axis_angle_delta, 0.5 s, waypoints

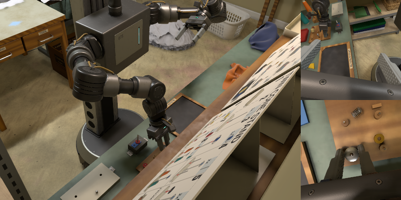R 560 -297 34, 32 -2 -95, -7 -100 0, 27. L 397 89 308, -9 -87 -48, -89 29 -36, 110. Base. Camera 913 -952 980, -41 61 -68, 81 58 4

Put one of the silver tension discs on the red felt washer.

right position: -0.1 0.0 3.2; rotation: 0.01 0.01 -1.00 2.5; gripper: 2.1
left position: 0.0 0.0 0.0
base: 0.0 0.0 0.0
